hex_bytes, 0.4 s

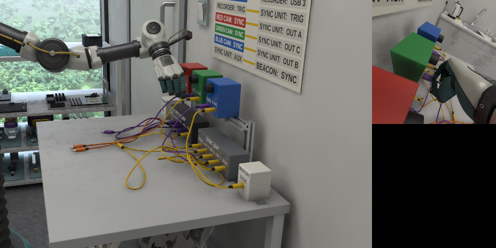R -3 339 1257, 25 97 0, 28 -8 -96, 0, tips 16 40 106, 19 54 108, 7 44 67, -10 41 60, -22 41 54. Base. Camera 494, 1 31 95, 100 -3 0

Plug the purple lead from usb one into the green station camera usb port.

86D7D47F5800800800FFF80081D7E48077EA7E48008067E08028117DF7FC80D7E07FE8007FD
